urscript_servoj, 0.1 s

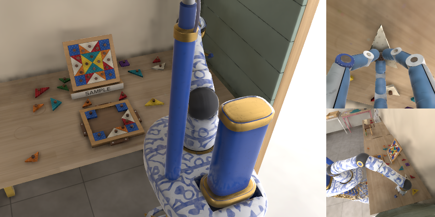R joints 12 64 -27 65 30 59 -133, 597 -257 61, 0 2 -100, -1 100 2, 8, tips 0 -11 146, 10 6 146, -11 6 146. Torso joints 576. Base. Camera -702 492 1107, 68 -31 -67, -38 -92 4
servoj([0.2146, 1.1087, -0.4695, 1.1285, 0.5177, 1.0226, -2.3130])
rq_move(241)
set_thumb([0.000, -0.011, 0.146])
set_index([0.010, 0.006, 0.146])
set_middle([-0.011, 0.006, 0.146])
set_torso([0.576])
set_base([0.000, 0.000, 0.0000])

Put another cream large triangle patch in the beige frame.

servoj([0.1111, 1.0106, -0.4780, 1.3173, 0.5194, 0.9511, -2.2219])
rq_move(255)
set_thumb([0.000, -0.002, 0.141])
set_index([-0.003, -0.002, 0.138])
set_middle([0.002, -0.001, 0.139])
set_base([0.000, 0.000, -0.0001])
